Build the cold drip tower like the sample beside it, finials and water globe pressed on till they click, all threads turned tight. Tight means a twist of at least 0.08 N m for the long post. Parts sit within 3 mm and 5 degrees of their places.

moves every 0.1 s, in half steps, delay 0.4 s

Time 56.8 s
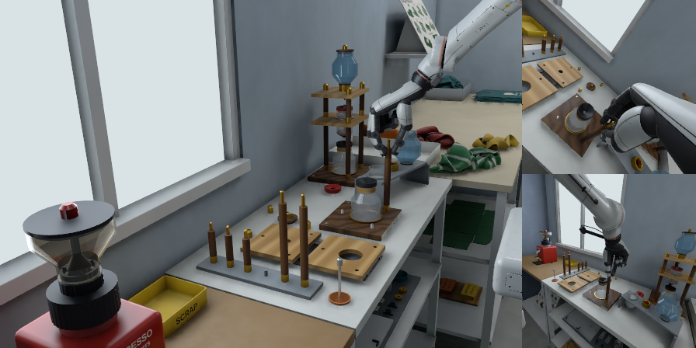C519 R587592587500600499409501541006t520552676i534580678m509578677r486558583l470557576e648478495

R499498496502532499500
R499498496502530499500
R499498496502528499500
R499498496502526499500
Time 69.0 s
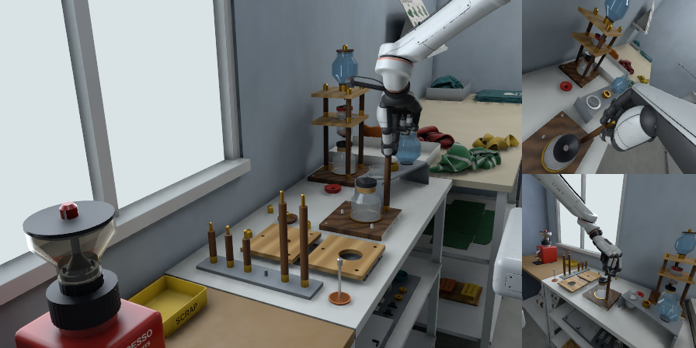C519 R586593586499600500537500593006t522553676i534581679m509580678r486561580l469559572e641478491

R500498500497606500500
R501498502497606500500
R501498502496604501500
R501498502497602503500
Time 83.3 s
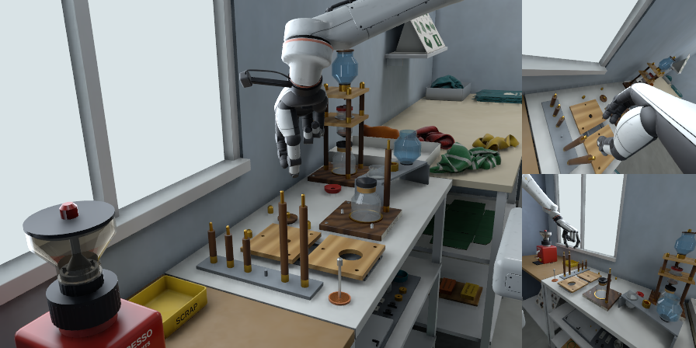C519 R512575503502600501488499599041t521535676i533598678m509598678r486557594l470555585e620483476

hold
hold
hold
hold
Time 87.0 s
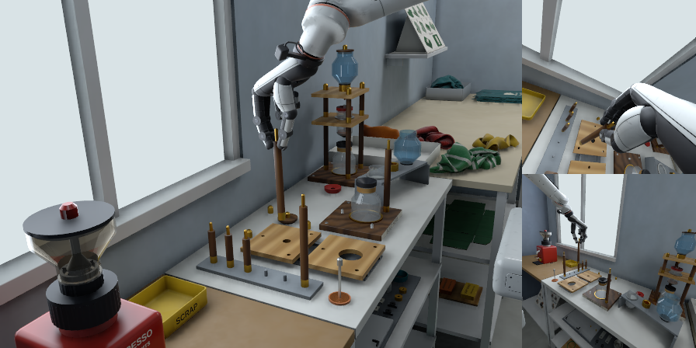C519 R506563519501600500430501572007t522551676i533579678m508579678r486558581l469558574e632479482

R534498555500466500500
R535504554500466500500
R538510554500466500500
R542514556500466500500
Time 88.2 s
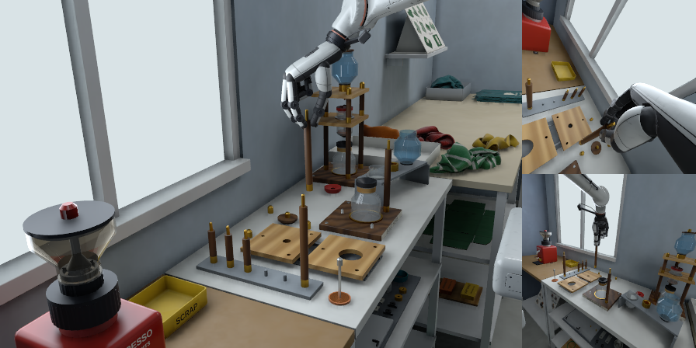C519 R528563560500600500400500492007t522551676i533579678m508579678r486560580l469560573e635480495

R565548565499438496500
R561562541499438496500
R553572521499440496500
R533566506499456496500
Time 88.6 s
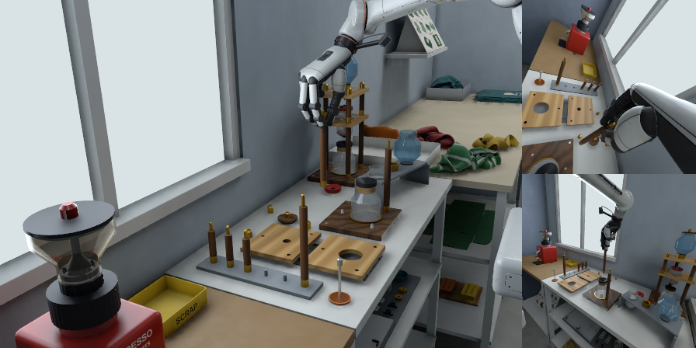C519 R541568578498600500412499452007t522551676i533579678m508579678r486560580l469560573e629487512

R513548500501476494500
R503526497501488494500
hold
hold
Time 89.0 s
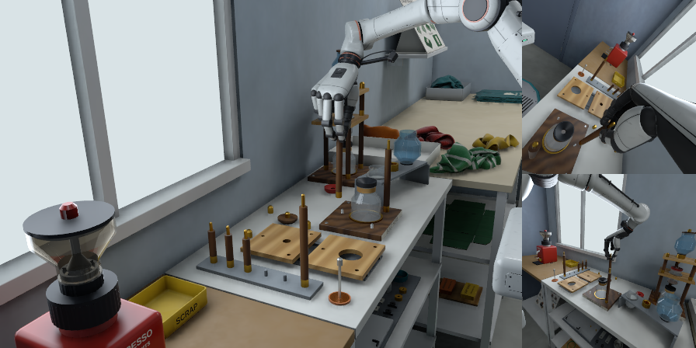C519 R552580586498600500439499421006t522551676i533579678m508579678r486560580l469560573e623499529

hold
hold
hold
R501498494
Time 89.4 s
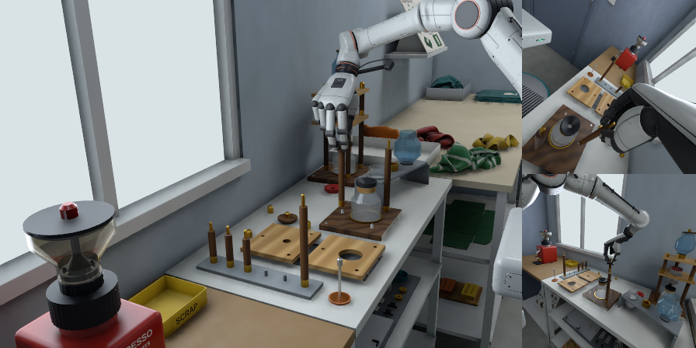C519 R553587587500600500448500415006t522551676i533579678m508579678r486560580l469560573e620503532

hold
R502498496
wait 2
R502502499
R503504500
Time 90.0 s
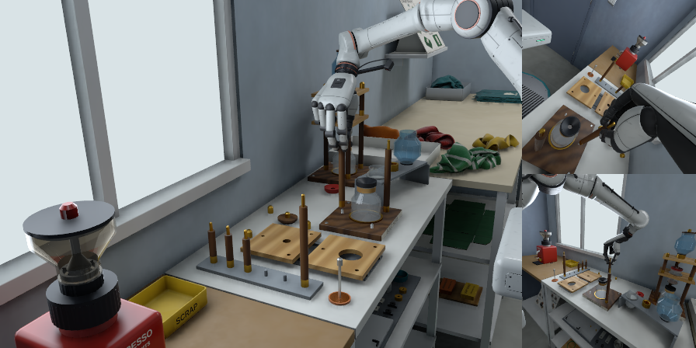C519 R553587586500600500448500415006t522551676i533579678m508579678r486560580l469560573e620503532

R503506500
R502504499t499516495r500501499
hold
hold
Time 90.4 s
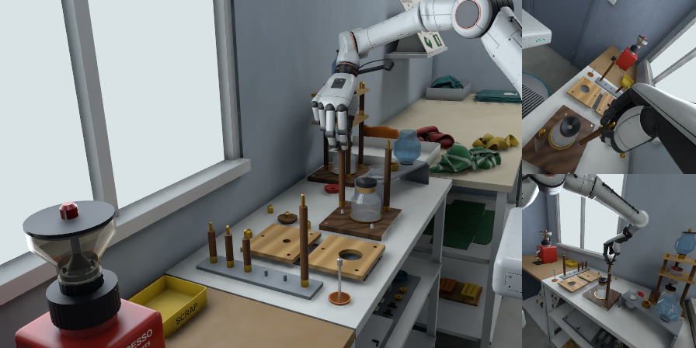C519 R553587586500600500448500415006t522551676i533579678m508579678r486560580l469560573e620502532

hold
hold
hold
R502502499
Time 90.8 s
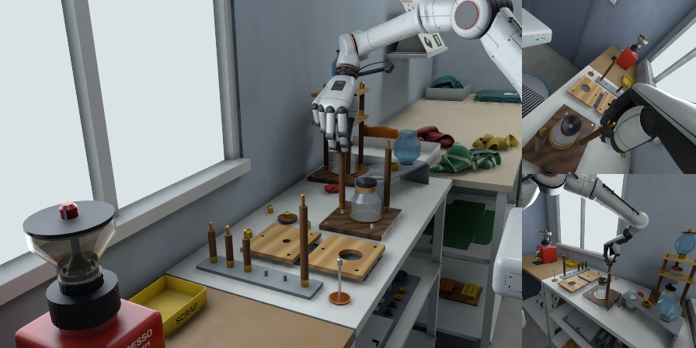C519 R553588586500600500448500415006t521551676i533579678m508579678r486561580l469560572e620503532

R502506499
R502508499
R502506499
R503506500
R504504502
hold
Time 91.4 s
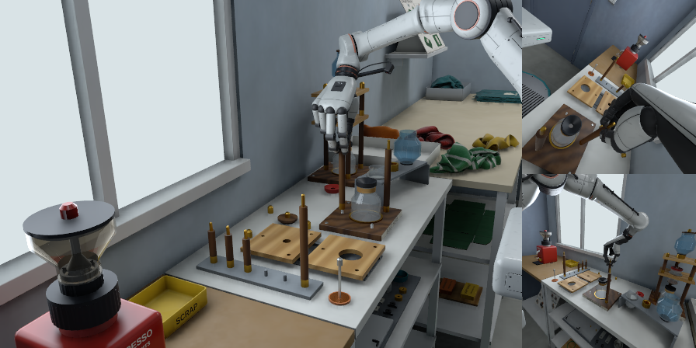C519 R553589586500600500448500415006t521551676i533579678m508579678r486561580l469560572e620503532

hold
hold
R502498499501510502500
R503498500501526502500
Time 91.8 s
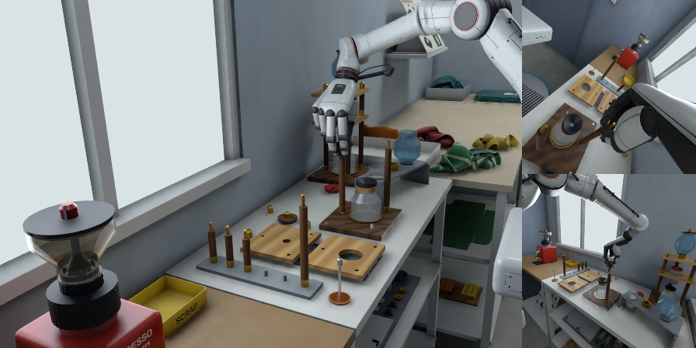C519 R554591587501600500448500415007t521550676i533578678m508579678r486561580l469560572e620504533

R503500500501556502500
R503500500501582502500
R504500499501594502500
R503500497501598502500
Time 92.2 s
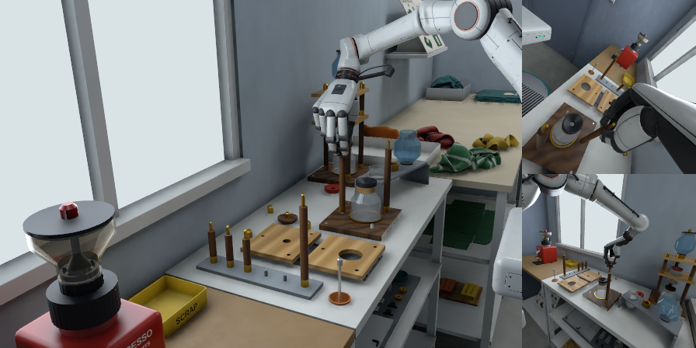C519 R554591587500600500445500416006t521550676i533578678m508579678r486561580l469560572e620503532

R503500497503590503500
R505500496504584502500
R505500496504576502500
R503500497503566500500
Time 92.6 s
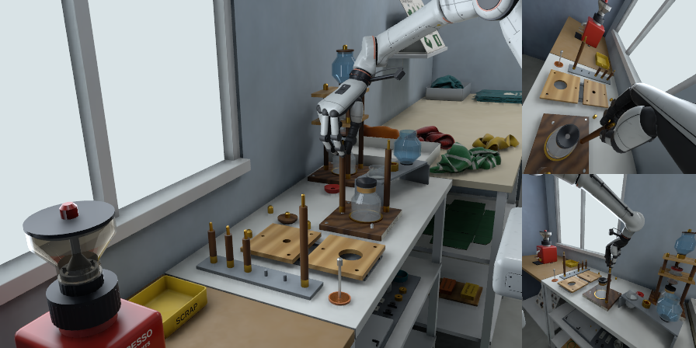C519 R554591587501600499409500458006t521551676i533578678m508579678r486561580l469560572e629492522

R503500497503556500500
R503500497504546499500
R503500497503542497500
R503500497502538499500
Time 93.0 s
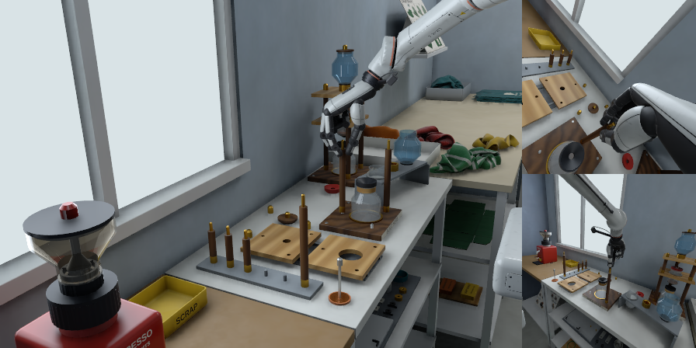C519 R554591587500600499402500521006t521551676i533578678m508579678r486561580l469560572e637483506

R503500497502532499500
R503500497502530499500
R503500497502532499500
R503502497502532499500
